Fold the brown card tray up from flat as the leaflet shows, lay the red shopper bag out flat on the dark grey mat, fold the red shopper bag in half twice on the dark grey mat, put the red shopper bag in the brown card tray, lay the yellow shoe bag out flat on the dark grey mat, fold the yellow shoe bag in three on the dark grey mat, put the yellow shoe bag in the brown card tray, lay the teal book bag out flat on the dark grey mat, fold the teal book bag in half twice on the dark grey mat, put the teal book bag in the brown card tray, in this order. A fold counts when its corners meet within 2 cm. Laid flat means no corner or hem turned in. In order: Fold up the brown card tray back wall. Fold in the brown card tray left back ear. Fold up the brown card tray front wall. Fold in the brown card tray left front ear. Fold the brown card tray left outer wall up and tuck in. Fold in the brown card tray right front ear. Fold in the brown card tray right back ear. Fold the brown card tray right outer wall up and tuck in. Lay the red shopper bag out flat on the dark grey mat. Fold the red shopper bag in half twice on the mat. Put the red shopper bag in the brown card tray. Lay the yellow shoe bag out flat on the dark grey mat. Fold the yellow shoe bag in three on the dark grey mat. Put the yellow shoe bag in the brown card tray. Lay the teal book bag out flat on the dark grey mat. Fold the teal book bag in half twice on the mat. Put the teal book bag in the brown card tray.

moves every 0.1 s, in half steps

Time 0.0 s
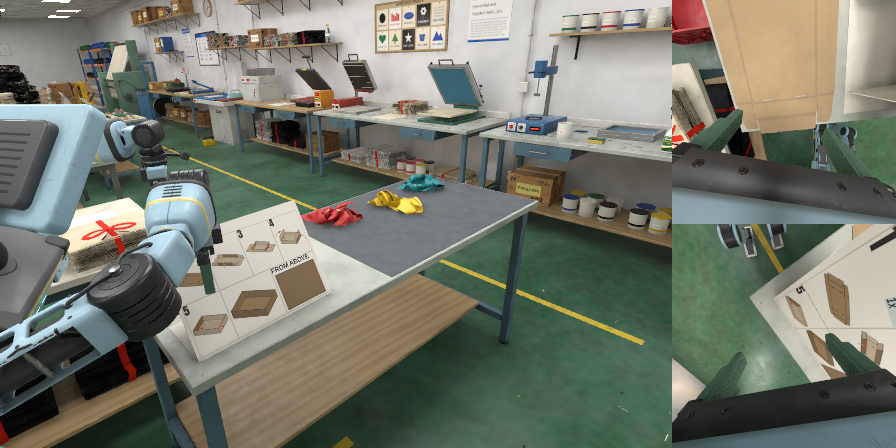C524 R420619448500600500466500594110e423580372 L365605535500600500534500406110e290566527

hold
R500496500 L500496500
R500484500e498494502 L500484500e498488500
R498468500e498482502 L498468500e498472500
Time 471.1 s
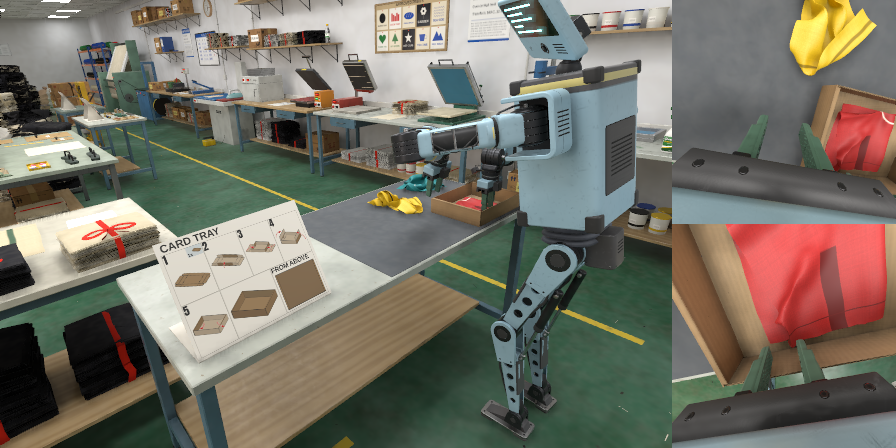C524 R646661632500600500577500564028e701600686 L588638628492598521577493563044e550574553

R515524495
R507520496
R502518500
R500516502
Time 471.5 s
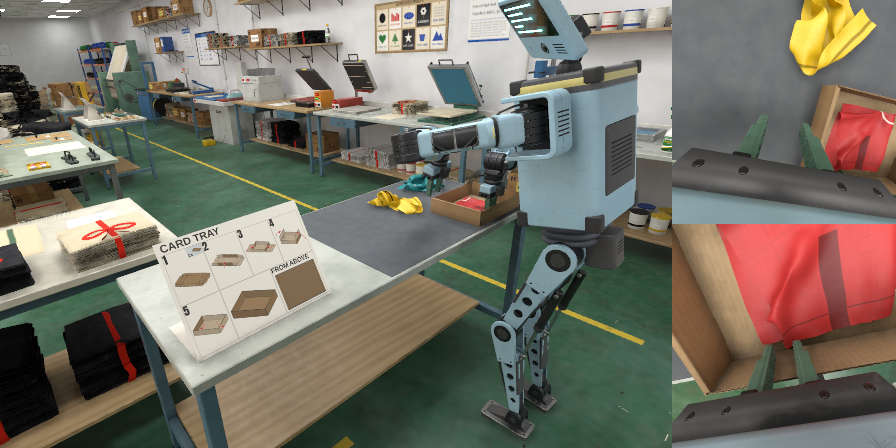C524 R648665631500600500577500564026e703603685 L588638628492598521577493563044e550574553

R500518500
R502516500
R500510498
hold
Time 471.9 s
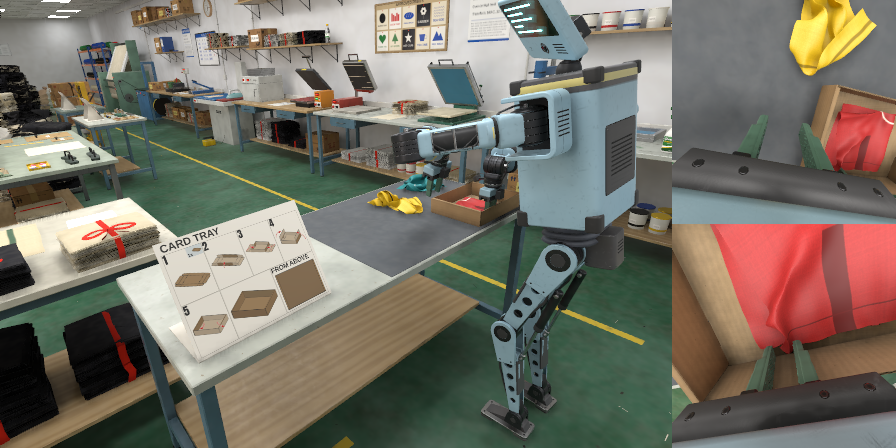C524 R648668631500600500577500564026e704604685 L588638628492598521577493563044e550574553

R500500500
R500500502500500500490
R500500500500500500490
hold
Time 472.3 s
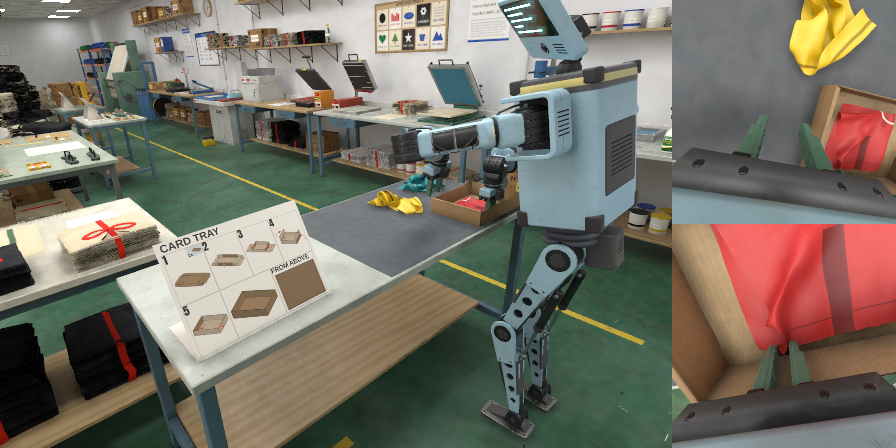C524 R648668631500600500576500564016e704604685 L588638628492598521577493563044e550574553

R500498500500500500503
R500500500500500500497
hold
R500500500
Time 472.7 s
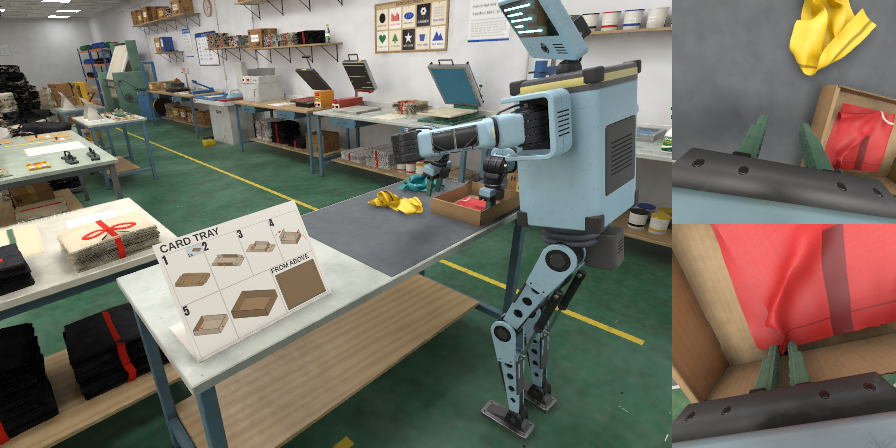C524 R648668631500600500576500564013e704604685 L588638628492598521577493563044e550574553

hold
R500500500500500500495
hold
hold
hold
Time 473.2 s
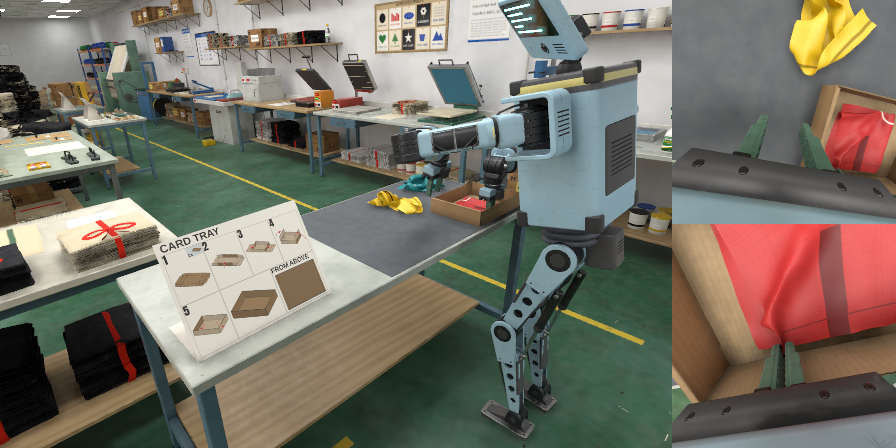C524 R648668631500600500576500564006e704604685 L588638628492598521577493563044e550574553

R500500500500500500495
hold
R500496502
R499484506e498486509
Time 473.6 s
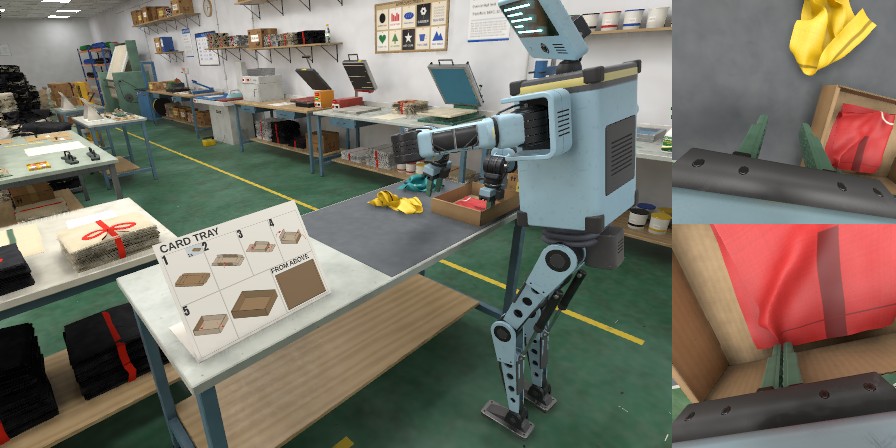C524 R648668631500600500576500564002e704604685 L588638628492598521577493563044e550574553

R500470510e499478513
R500464510
R500462512
R502462512
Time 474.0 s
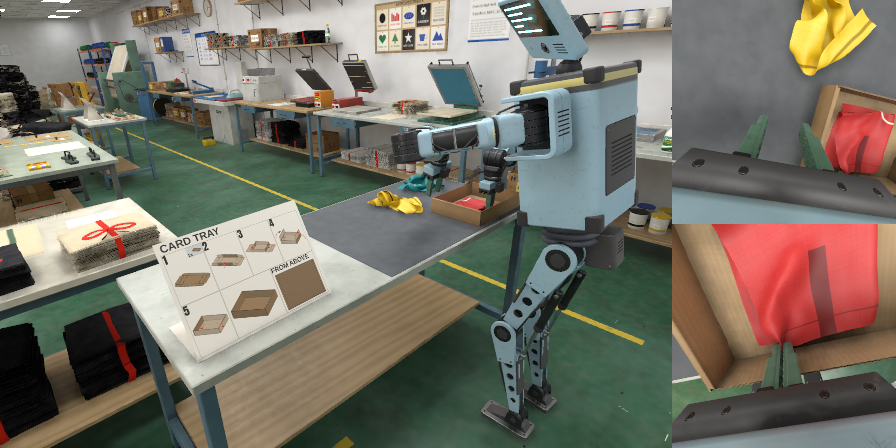C524 R648661634500600500576500564002e704599687 L588638628492598521577493563044e550573553

R500466510
R499480506
R500494502
hold
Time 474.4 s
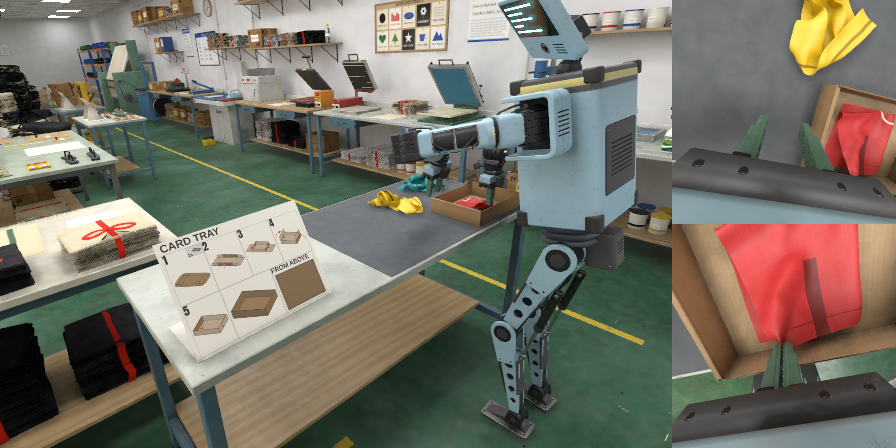C524 R649656635500600500576500564002e704597689 L588638628492598521577493563044e550574553

hold
hold
R493506495502500498500
R486510491505500495500
R483512489505500495500
